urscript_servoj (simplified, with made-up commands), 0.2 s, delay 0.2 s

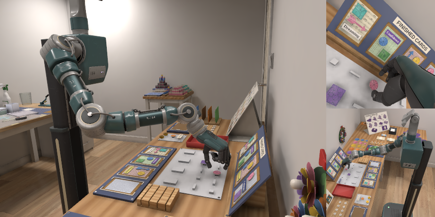R joints 38 22 -41 73 17 -61 36, 672 -130 35, 3 0 -100, 100 -5 3, 25, tips 15 19 124, 15 75 125, 6 43 74, -10 40 66, -21 39 60. Torso joints 776. Base. Camera 740 -919 420, -31 93 -21, 95 31 -4
servoj([0.6681, 0.3761, -0.7096, 1.2761, 0.2894, -1.0610, 0.6350])
rq_move(189)
set_thumb([0.015, 0.019, 0.124])
set_index([0.015, 0.075, 0.125])
set_middle([0.006, 0.043, 0.074])
set_ring([-0.010, 0.040, 0.066])
set_little([-0.021, 0.039, 0.060])
set_torso([0.776])
set_base([0.000, 0.000, 0.0000])

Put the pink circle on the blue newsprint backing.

servoj([0.6604, 0.3708, -0.7110, 1.2567, 0.2821, -1.0391, 0.6358])
rq_move(190)
set_thumb([0.015, 0.020, 0.124])
set_base([0.000, 0.000, 0.0001])
